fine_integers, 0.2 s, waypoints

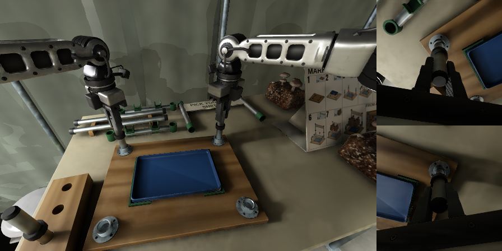R 528 -232 136, 1 0 -100, 44 -90 0, 21. L 557 108 137, 0 0 -100, -77 -64 0, 21. Base. Camera 125 -20 426, 78 -19 -60, -23 -97 0
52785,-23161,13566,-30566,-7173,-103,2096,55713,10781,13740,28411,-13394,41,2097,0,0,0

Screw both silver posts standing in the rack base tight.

52805,-23157,13672,-31434,39,136,5,55785,10651,13840,24595,-19663,9,6,-8,-1,0
